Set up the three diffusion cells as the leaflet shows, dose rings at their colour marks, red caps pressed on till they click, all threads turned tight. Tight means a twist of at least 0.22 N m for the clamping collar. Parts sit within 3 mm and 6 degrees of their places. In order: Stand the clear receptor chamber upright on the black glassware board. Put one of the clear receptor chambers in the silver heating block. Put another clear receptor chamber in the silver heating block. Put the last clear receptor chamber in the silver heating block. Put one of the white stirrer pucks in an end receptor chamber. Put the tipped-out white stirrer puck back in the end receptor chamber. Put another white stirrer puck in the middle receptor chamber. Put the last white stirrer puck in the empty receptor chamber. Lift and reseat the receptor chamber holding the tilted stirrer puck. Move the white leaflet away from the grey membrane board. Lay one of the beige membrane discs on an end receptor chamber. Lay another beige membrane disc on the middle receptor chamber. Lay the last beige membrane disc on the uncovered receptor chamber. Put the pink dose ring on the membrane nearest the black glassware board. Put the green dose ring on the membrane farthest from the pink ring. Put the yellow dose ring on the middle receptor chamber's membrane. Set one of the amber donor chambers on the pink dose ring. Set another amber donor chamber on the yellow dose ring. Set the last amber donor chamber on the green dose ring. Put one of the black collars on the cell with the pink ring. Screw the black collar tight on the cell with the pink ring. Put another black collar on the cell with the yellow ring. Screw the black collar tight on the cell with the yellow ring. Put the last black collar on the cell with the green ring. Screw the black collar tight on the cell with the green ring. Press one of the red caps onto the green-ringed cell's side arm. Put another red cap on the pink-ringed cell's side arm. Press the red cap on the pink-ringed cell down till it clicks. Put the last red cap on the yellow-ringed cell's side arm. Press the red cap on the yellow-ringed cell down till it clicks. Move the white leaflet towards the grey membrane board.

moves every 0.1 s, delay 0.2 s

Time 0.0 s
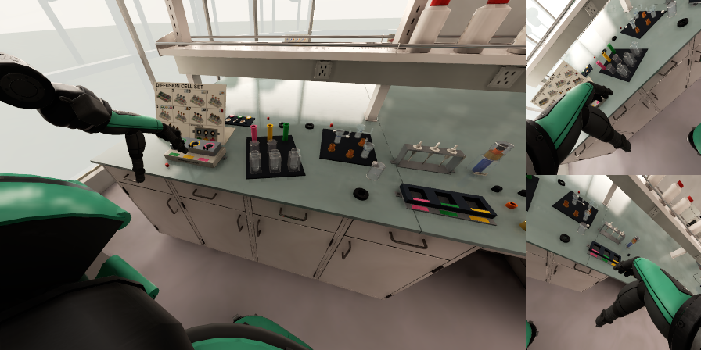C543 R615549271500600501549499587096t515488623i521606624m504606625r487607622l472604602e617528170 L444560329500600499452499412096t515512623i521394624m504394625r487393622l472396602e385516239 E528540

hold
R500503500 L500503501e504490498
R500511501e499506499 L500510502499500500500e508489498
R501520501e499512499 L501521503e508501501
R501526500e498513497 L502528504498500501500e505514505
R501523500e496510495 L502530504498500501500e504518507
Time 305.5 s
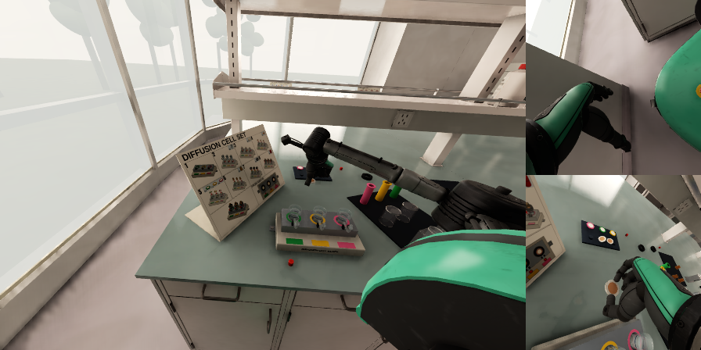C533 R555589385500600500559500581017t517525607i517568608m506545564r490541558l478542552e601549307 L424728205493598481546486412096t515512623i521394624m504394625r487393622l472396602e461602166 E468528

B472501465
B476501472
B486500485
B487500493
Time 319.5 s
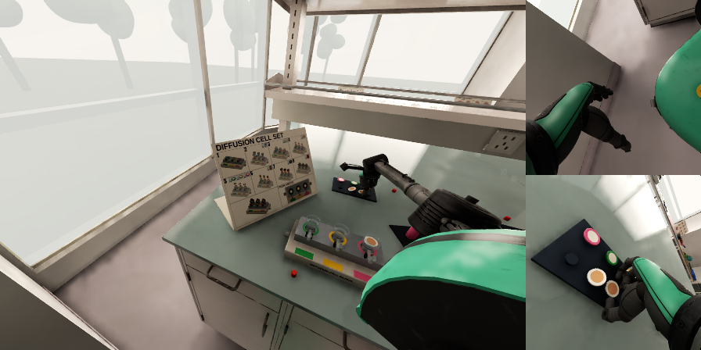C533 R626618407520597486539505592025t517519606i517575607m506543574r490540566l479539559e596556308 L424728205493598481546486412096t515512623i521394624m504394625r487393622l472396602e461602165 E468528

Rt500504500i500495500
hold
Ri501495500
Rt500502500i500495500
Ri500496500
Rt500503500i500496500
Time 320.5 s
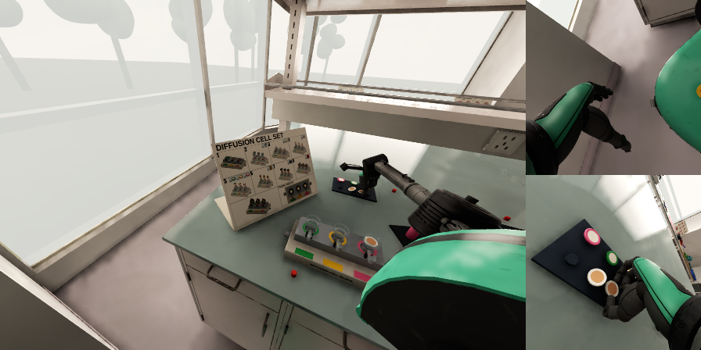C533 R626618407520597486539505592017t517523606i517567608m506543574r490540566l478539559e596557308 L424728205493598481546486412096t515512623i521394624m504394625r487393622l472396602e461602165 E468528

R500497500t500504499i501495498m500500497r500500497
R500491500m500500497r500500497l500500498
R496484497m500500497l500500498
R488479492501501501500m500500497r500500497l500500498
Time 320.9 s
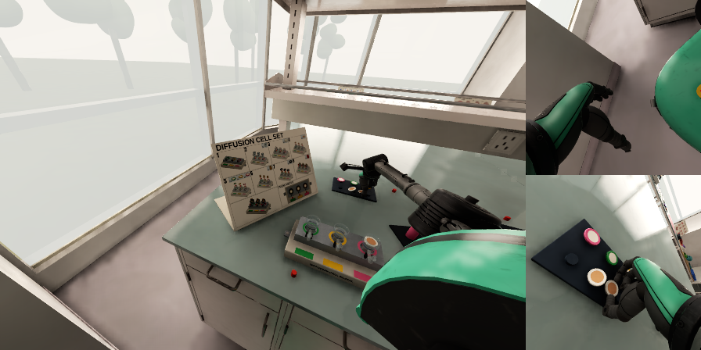C533 R626617407520597486539505592016t518524607i517567608m506543570r490540562l479540556e596556308 L424728205493598481546486412096t515512623i521394624m504394625r487393622l472396602e461602165 E468528

R476477486501502502500
R463476480501502503500m500500497r500501498l500501498
R453478475
R448481473500501502500
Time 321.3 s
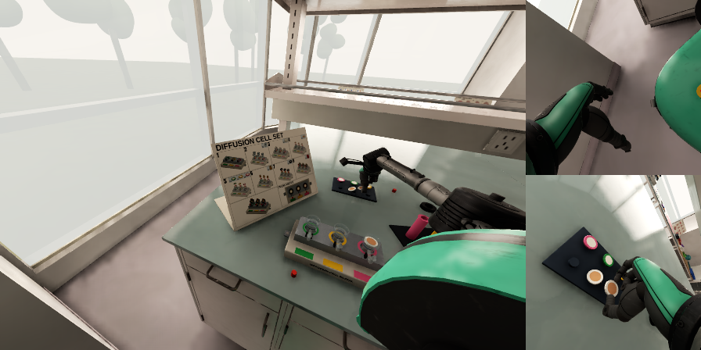C533 R619609404519598488541504591016t517524607i517567608m506543567r490540559l479540554e605547302 L424728205493598481546486412096t515512623i521394624m504394625r487393622l472396602e461602165 E468528

R448483473500502502500m500501499r500501499
R448485474500502503500
R448486474
R447486475500502502500
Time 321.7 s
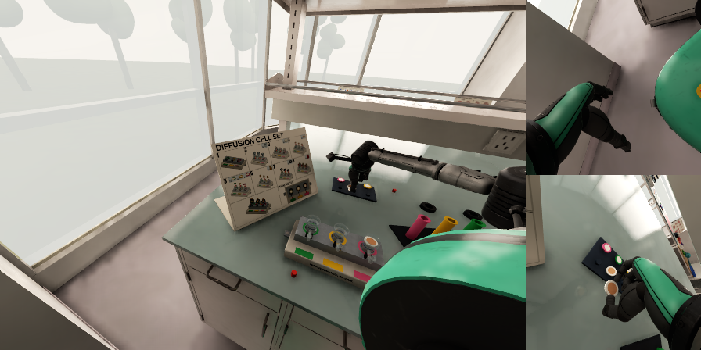C533 R599601394517598489543503590017t517524607i517567608m506544564r490541558l478541552e609532298 L424728205493598481546486412096t515512623i521394624m504394625r487393622l472396602e461602165 E468528

R446485476500502502500
R446486477500502502500
R446487479501502503500
R445487480501502503500e488541512
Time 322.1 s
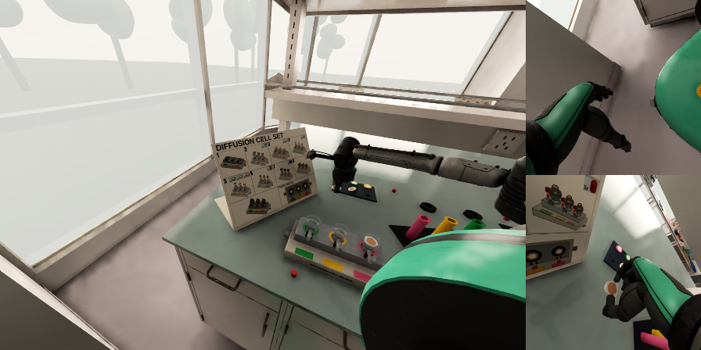C533 R577595383514598490544503590017t517524607i517567608m506544564r490542558l478541552e609534298 L424728205493598481546486412096t515512623i521394624m504394625r487393622l472396602e461602165 E468528

R450487483501502503500
R460488487502502502500
R475493492501502502500
hold
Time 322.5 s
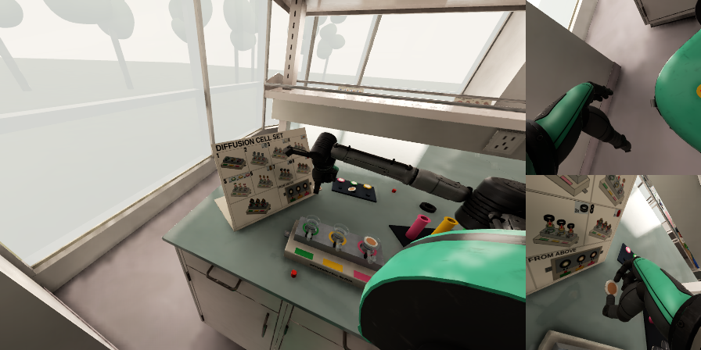C533 R558591377511599492547503588017t517524607i517567608m506544564r490542558l478541552e605546302 L424728205493598481546486412096t515512623i521394624m504394625r487393622l472396602e461602165 E468528

R498499499
hold
hold
B495500500
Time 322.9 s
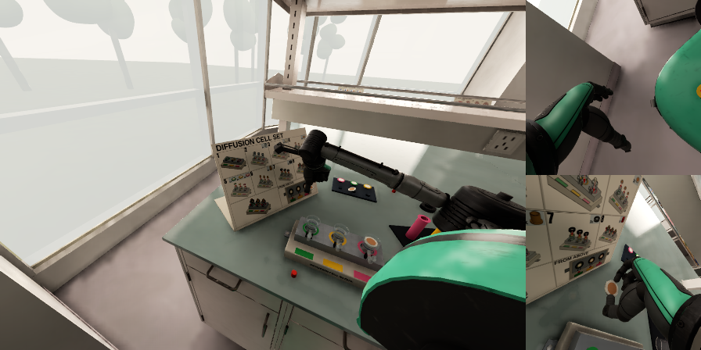C533 R551589374509599492548502587017t517524607i517567608m506544564r490542558l478541552e602551304 L424728205493598481546486412096t515512623i521394624m504394625r487393622l472396602e461602165 E468528

B483502498
B469503496
B462503495
B466503496
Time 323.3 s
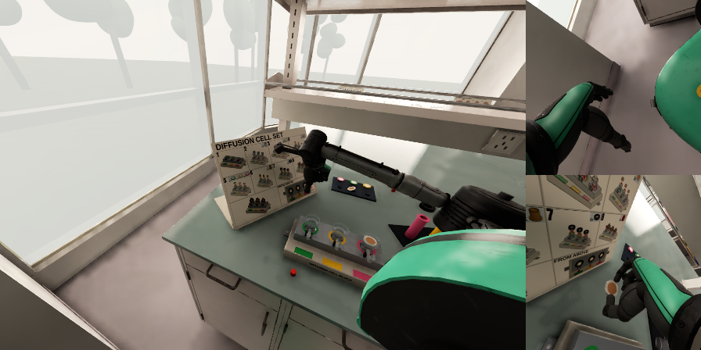C533 R551590374509599491548503587017t517524607i517567608m506544564r490542558l478541552e604551300 L425728203493598480546485412096t515512623i521394624m504394625r487393622l472396602e463602162 E468528

B479502497
B487501497
R495504508 B481499495
B468500492
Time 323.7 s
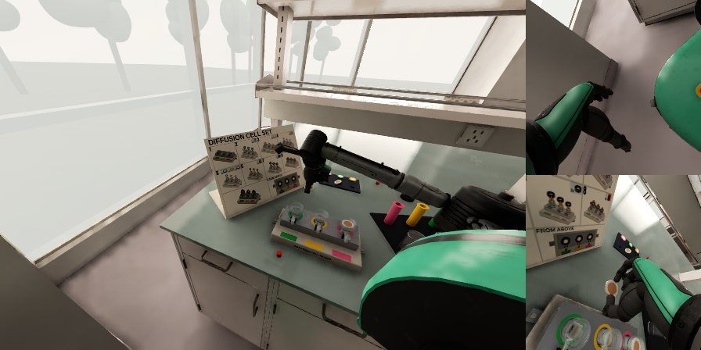C532 R551589375508599493548502588017t517524607i517567608m506544564r490542558l478541552e602551306 L423728206492598481546487412096t515512623i521394624m504394625r487393622l472396602e460602167 E468528

B462499491
B467500492
B482500495
Rt498503498r499501500
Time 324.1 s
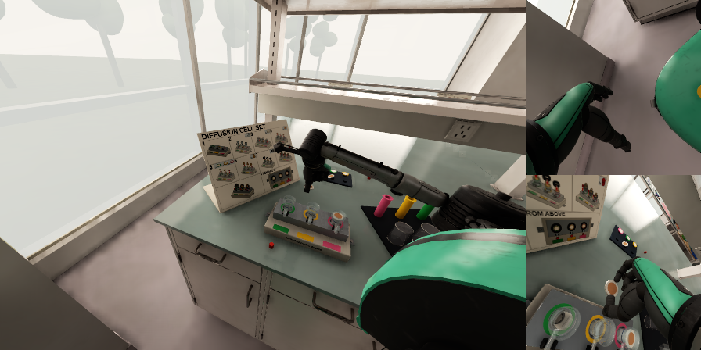C533 R551589375509599493548502588017t517524607i517567608m506544564r490542558l478541552e602551304 L423728205493598481546486412096t515512623i521394624m504394625r487393622l472396602e461602165 E468528

hold
hold
hold
hold
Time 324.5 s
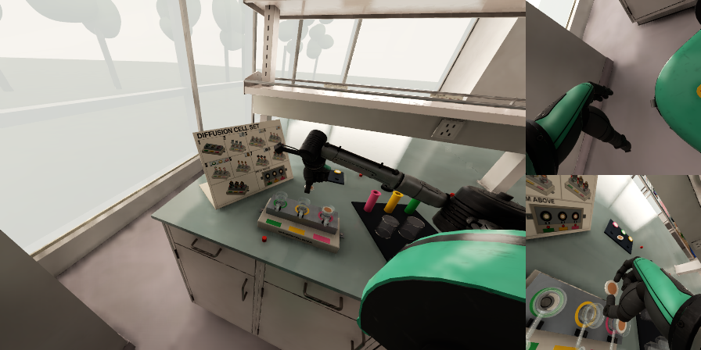C533 R551590374509599492548503588017t516524607i517567608m506544564r490542558l478541552e603551303 L425728203493598480546485412096t515512623i521394624m504394625r487393622l472396602e462602164 E468528

hold
hold
hold
hold
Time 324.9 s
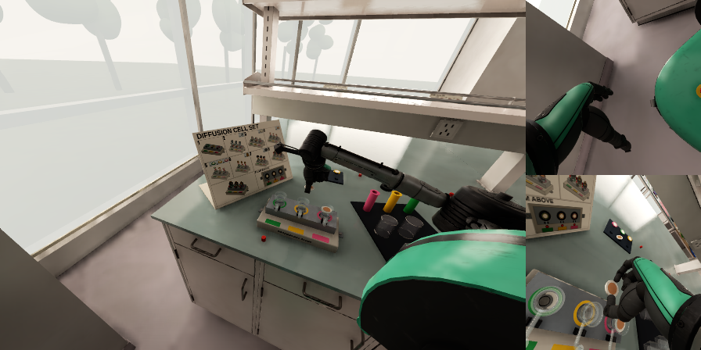C533 R551589375509599493548502588017t516524607i517567608m506544564r490542558l478541552e602551305 L424728205493598481546486412096t515512623i521394624m504394625r487393622l472396602e460602166 E468528

hold
R498494494
R494491490501501500500
R489495482502501500500
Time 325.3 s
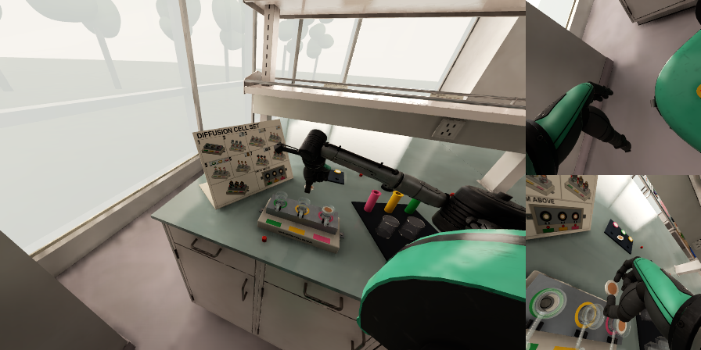C533 R551589375509599492548503587017t516524607i517567608m506544564r490542558l478541552e602551304 L424728205493598481546486412096t515512623i521394624m504394625r487393622l472396602e461602166 E468528

R486502476502501501500
R487503476502501501500
R490500482502501501500
R494499489501501500500
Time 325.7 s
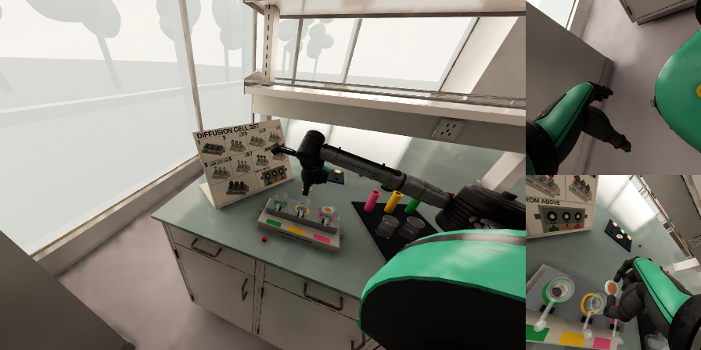C533 R546588367508600495549500587017t516524607i517567608m506544564r489542558l478541552e603550303 L424728205493598481546486412096t515512623i521394624m504394625r487393622l472396602e461602165 E468528

R497499495501501500500
R498500498
R500500499
hold
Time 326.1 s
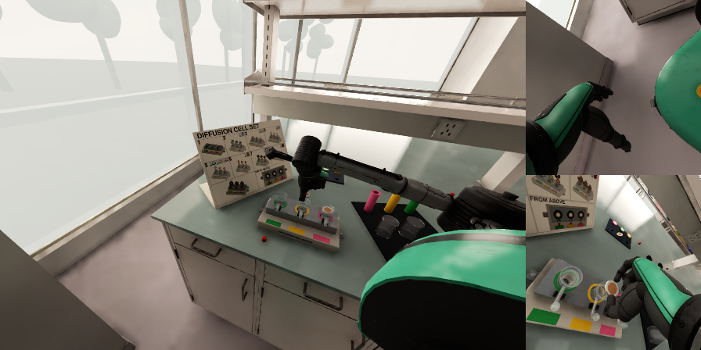C533 R544588363508600498551498586017t516524607i517567608m506544564r489542558l478541552e603550303 L424728205493598481546486412096t515512623i521394624m504394625r487393622l472396602e461602165 E468528

hold
hold
R502507501
R505513501
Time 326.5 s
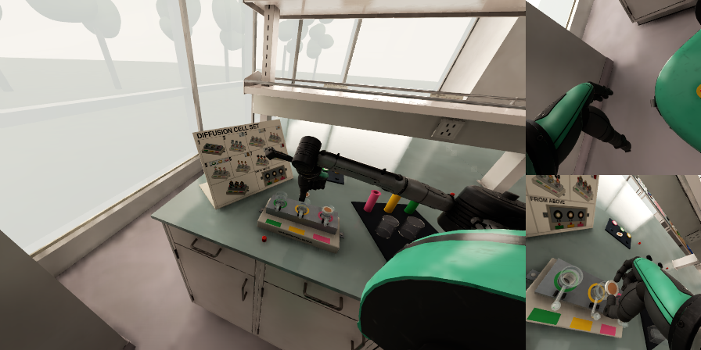C533 R544588363508600497551498586017t516524607i517567608m506544564r489542558l478541552e603550303 L424728205493598481546486412096t515512623i521394624m504394625r487393622l472396602e461602165 E468528

R504515500
R502513500
R500509500t501503498
R500505500
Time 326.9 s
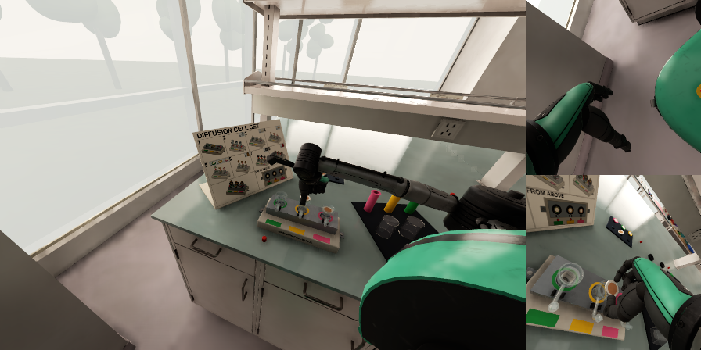C533 R545593363508600497551498586017t516524607i517567608m506544564r489542558l478541552e604549302 L424728205493598481546486412096t515512623i521394624m504394625r487393622l472396602e461602165 E468528

hold
hold
hold
hold
Rt500502499i501496499
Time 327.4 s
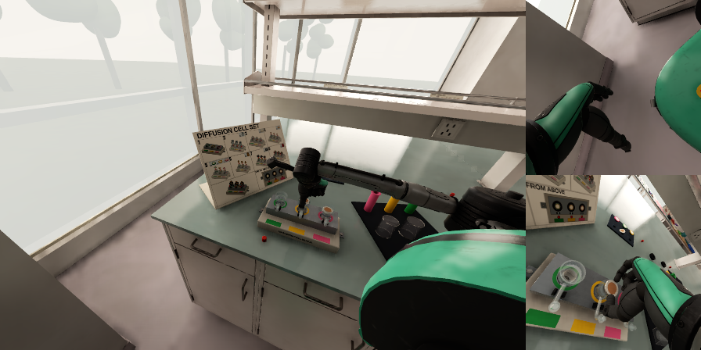C533 R545595363508600497551498586017t517524607i517567608m506544564r489542558l478541552e605549302 L424728205493598481546486412096t515512623i521394624m504394625r487393622l472396602e461602165 E468528

Rt500501500i500499500
R500500500t500499500i500501500
Rt500498500
Rt500497500i500503500
Rt499495500i499507500m500499504r500498503l500499503
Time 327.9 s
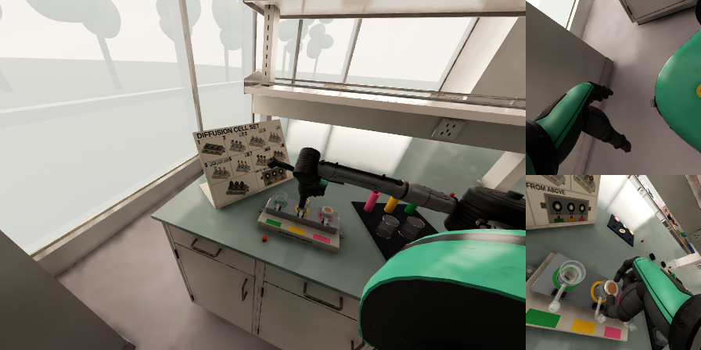C533 R545595363508600497551498586017t517524607i517568608m506544564r489542558l478541552e605549302 L424728205493598481546486412096t515512623i521394624m504394625r487393622l472396602e461602165 E468528

Ri499506499m500499507r500499505l500499504
Rm500499507l500499502
R500498500t500500499m500500505r500501503l500500502
R500493500m500500503r500500502
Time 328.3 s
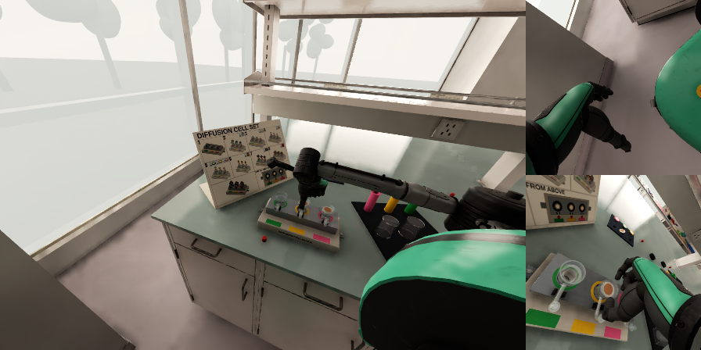C533 R545595363508600497551498586025t516519607i516574608m506543570r490541561l478540555e605549302 L424728205493598481546486412096t515512623i521394624m504394625r487393622l472396602e461602165 E468528

R500486500r500500502l501500502
R500482500l501500502
R500482500r500500501
R500487500r500499501l500500502
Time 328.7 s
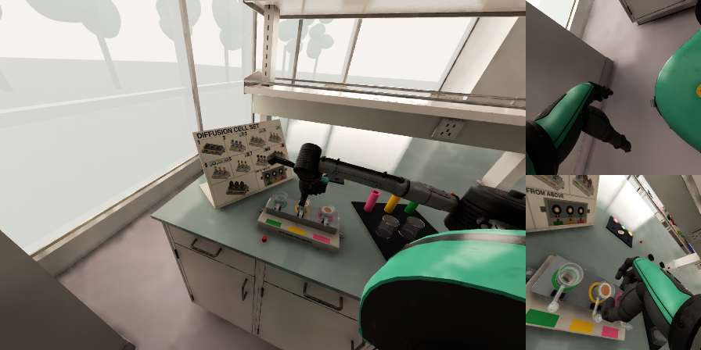C533 R545590363507600497551498586025t517519606i516575607m506543574r490541564l478540558e605548302 L424728205493598481546486412096t515512623i521394624m504394625r487393622l472396602e461602165 E468528

R500494500
Rr500499501
hold
hold
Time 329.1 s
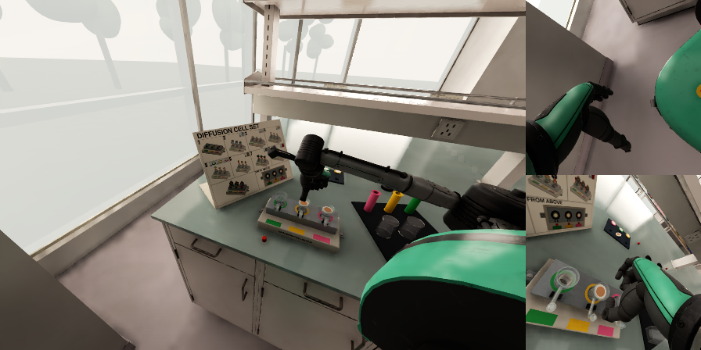C533 R545587363508600497551498586025t517519606i516575607m506543574r490540566l478539560e604548303 L424728205493598481546486412096t515512623i521394624m504394625r487393622l472396602e461602165 E468528

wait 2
R508493504499501499500
R517488509497503498500
R530492517496504497500
R540502522496504497500
R546508524496504498500
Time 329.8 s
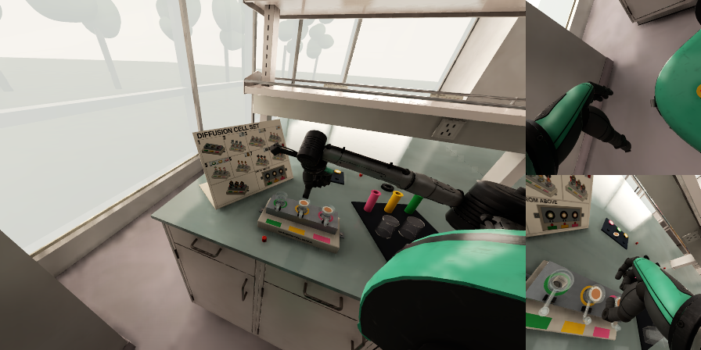C533 R550584365509599494553500585025t517519606i516575607m506543574r490540566l478539560e606545302 L424728205493598481546486412096t515512623i521394624m504394625r487393622l472396602e461602166 E468528

R546509525497504498500
R544509526497504498500
R543509527497504498500
R543505529496504497500
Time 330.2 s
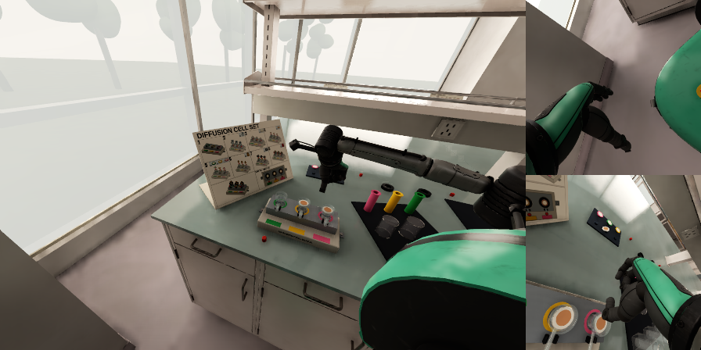C533 R566587374512599489557503582025t517519606i516575607m506543574r490540566l478539560e608536299 L424728205493598481546486412096t515512623i521394624m504394625r487393622l472396602e461602165 E468528

R541501530495505496500
R533498526494506497500
R522497519495505497500
R510496510497503497500
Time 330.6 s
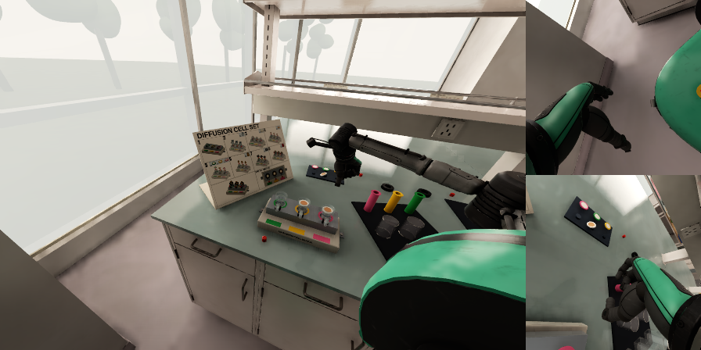C533 R584588385514597481562506578025t517519606i516575607m506543574r490540566l478539560e607543301 L424728205493598481546486412096t515512623i521394624m504394625r487393622l472396602e461602166 E468528

R502498503
hold
hold
B503498502
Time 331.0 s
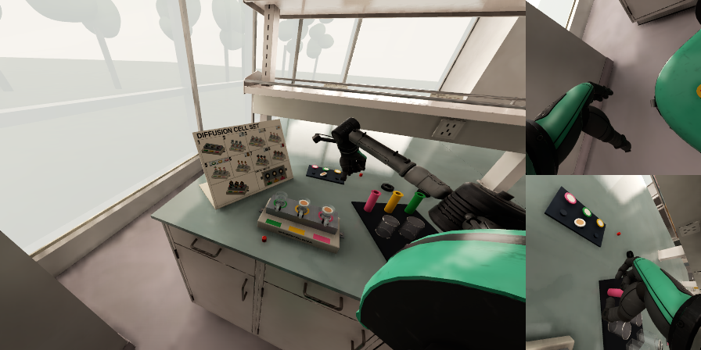C533 R591588390515596475566509574025t517519606i516575607m506543574r490540566l478539560e601550305 L424728205493598481546486412096t515512623i521394624m504394625r487393622l472396602e461602165 E468528

B509492508
B516487513
B516487513
B510492508
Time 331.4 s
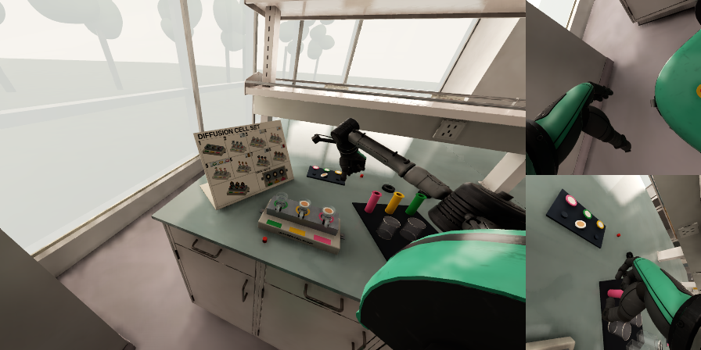C532 R591587390516596476566508574025t517519606i516575607m506543574r490540566l478539560e601551309 L424729206493598481546486412096t515512623i521394624m504394625r487393622l472396602e462602168 E468528

B507493512
B511489523
Rm500500501 B515485530
B512488524
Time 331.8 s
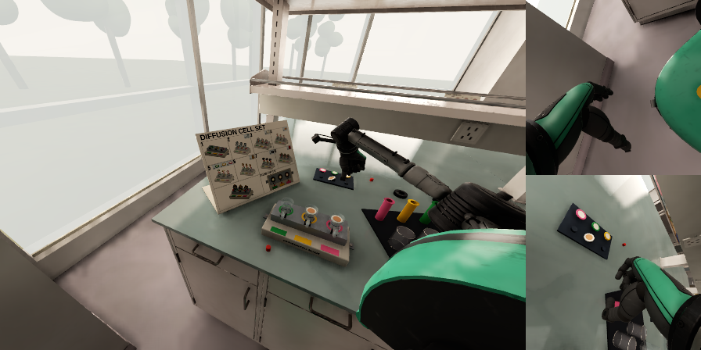C533 R591587390515596476566508574025t517519606i516575607m506543574r490540566l478539560e600551308 L424728205493598481546486412096t515512623i521394624m504394625r487393622l472396602e462602166 E468528

B507493515
B506492519
B508488531
B510485540
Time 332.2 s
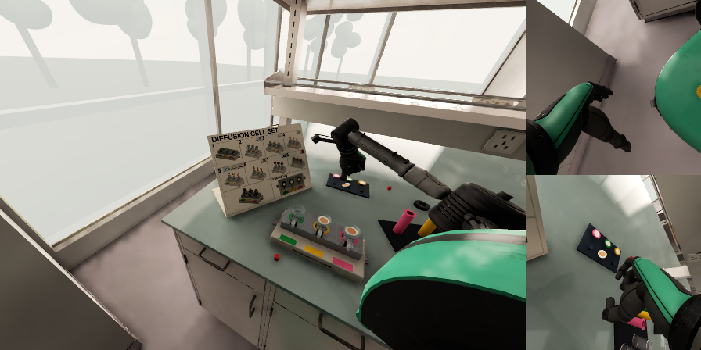C533 R590589389515595475566509574025t517519606i516575607m506543575r490540566l478539560e600550305 L424728203493598480546486412096t515512623i521394624m504394625r487393622l472396602e461602164 E468528

B510487534
B506492519
hold
hold
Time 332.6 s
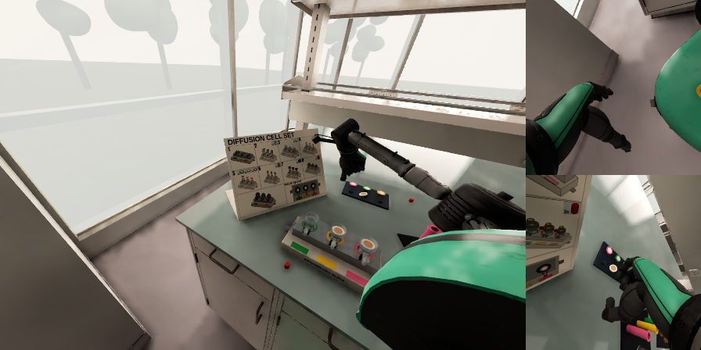C533 R590588390515596475566508574025t517519606i516575607m506543575r490540566l478539560e601551305 L424728204493598481546486412096t515512623i521394624m504394625r487393622l472396602e461602165 E468528

hold
hold
hold
hold
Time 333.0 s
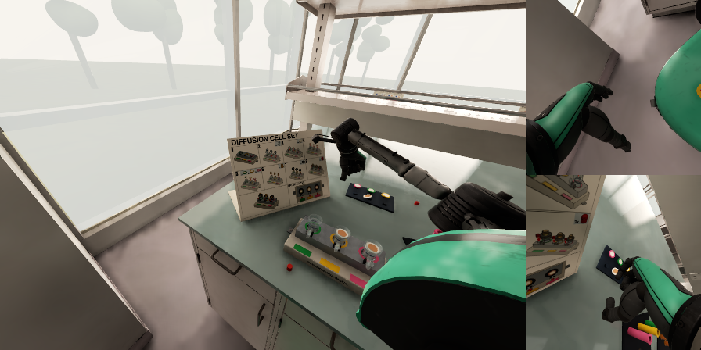C533 R591587390516596476566508574025t517519606i516575607m506543575r490540566l478539560e601551307 L424729205493598481546486412096t515512623i521394624m504394625r487393622l472396602e461602167 E468528

hold
hold
hold
hold
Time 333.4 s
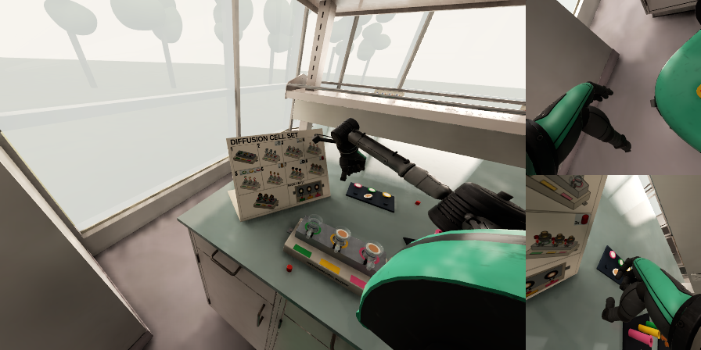C533 R591588390515596475566508574025t517519606i516575607m506543575r490540566l478539560e601550305 L424728205493598481546486412096t515512623i521394624m504394625r487393622l472396602e461602165 E468528

R508501503498497499500
R517503505496493497500
R529513508495491496500
R537524511495491496500
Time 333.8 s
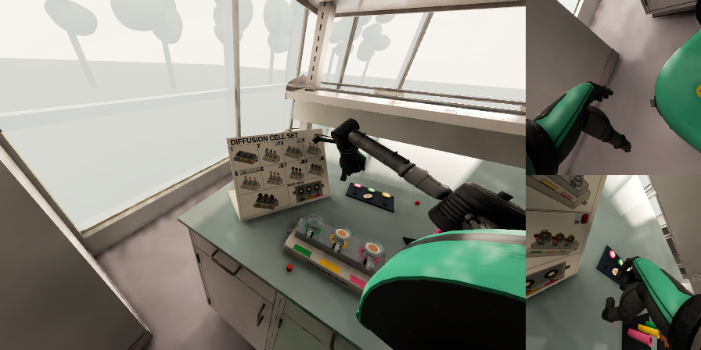C533 R592588390516595475565509575025t517519606i516575607m506543575r490540566l478539560e601550305 L424728205493598481546486412096t515512623i521394624m504394625r487393622l472396602e461602165 E468528

R543530512496492497500
R544529513496492497500
R546526513496492496500
R545523512496491495500
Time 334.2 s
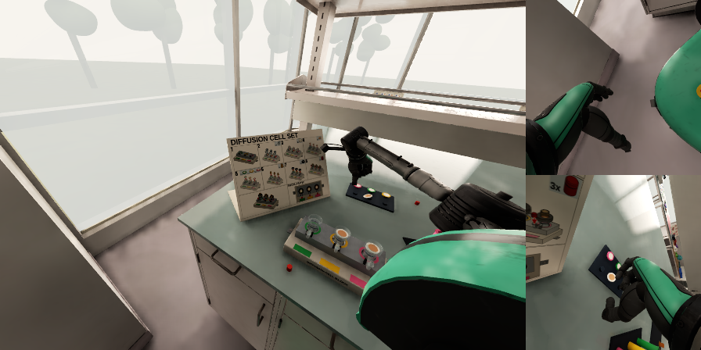C533 R606596394524592470556512582025t517519606i516575607m506543575r490540566l478539560e601551305 L424728205493598481546486412096t515512623i521394624m504394625r487393622l472396602e461602165 E468528

R537519510497491495500
R527514508498492495500
R516510505499495496500
R508506502499497498500
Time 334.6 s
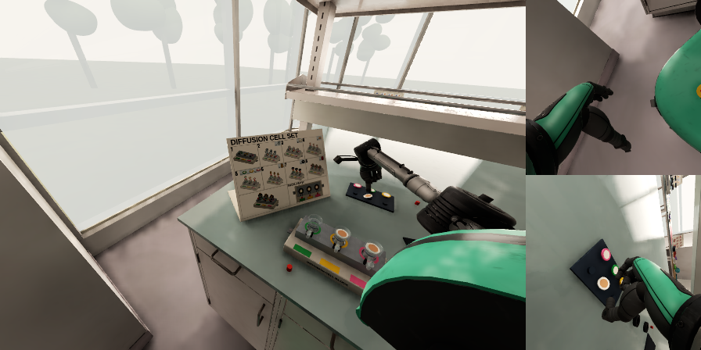C533 R625606398534588467546515588025t517519606i516575607m506543575r490540566l478539560e597555308 L424728205493598481546486412096t515512623i521394624m504394625r487393622l472396602e461602165 E468528

R503503501
hold
hold
hold
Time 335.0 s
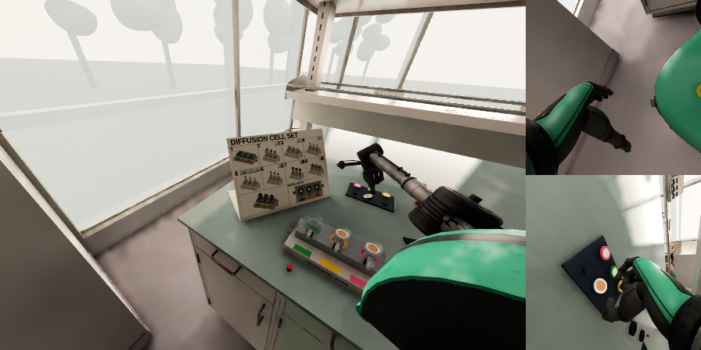C533 R629608399537587467543516589025t517519606i516575607m506543575r490540566l478539560e596555309 L424728205493598481546486412096t515512623i521394624m504394625r487393622l472396602e461602165 E468528

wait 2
R499504500
R499510500
R499515500
R500515500
